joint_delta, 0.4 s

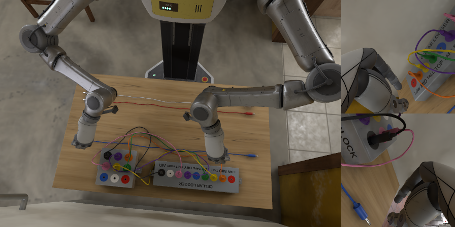R joints 30 56 -61 115 1 -88 50, 587 -371 89, 6 -61 -79, 100 8 1, 10, tips 15 32 134, 17 69 135, 7 47 80, -11 43 71. L joints 76 47 -102 122 34 -98 93, 597 199 157, 0 52 -86, -100 -4 -3, 9, tips 16 -32 134, 16 -69 135, 7 -47 80, -11 -43 71. Torso joints 831. Base. Camera 748 27 1045, -31 -4 -95, -10 99 -1

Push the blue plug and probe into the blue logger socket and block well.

R496474475482461459508500t500500500i500500500m500500500r500500499 L465544416489415495454501t500500500i500500500m500500499r500500500 B500500500
